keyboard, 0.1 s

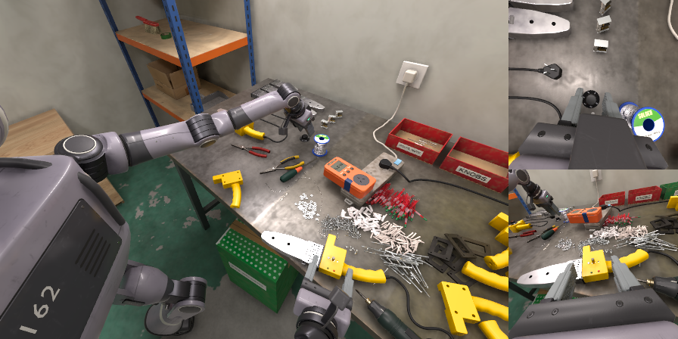R 128 540 213, 41 33 85, 90 1 -44, 64. L 157 548 750, 38 87 31, 63 0 -78, 38. Camera 1341, -6 70 71, 100 8 0

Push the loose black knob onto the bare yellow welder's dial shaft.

R> f1 L> f5
